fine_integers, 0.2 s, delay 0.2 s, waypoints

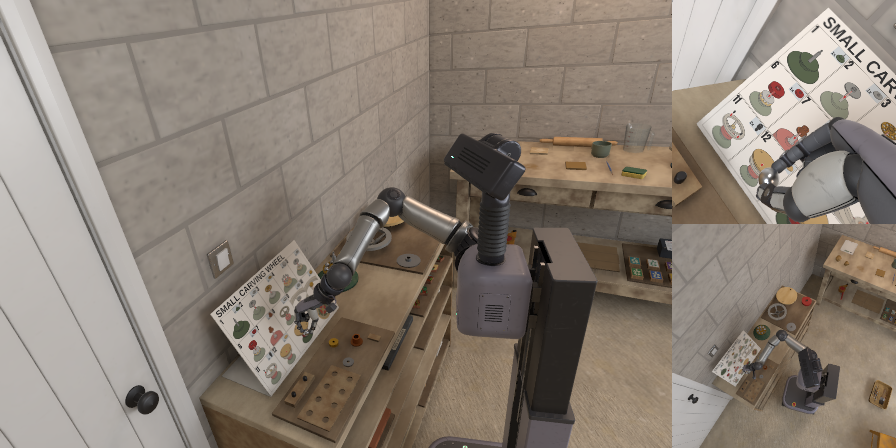R 549 51 155, 6 19 -98, 100 -2 6, 6, tips 13 26 104, 13 53 106, 5 37 55, -9 35 49. Base. Camera 179 902 976, 24 -85 -47, -97 -22 -11
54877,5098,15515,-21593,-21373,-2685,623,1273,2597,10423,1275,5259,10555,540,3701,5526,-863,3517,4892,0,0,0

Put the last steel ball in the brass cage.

57387,-552,18258,-23267,-19110,-3370,0,1353,3327,10255,1360,4567,10374,531,3700,5513,-861,3520,4884,-44,-9,2
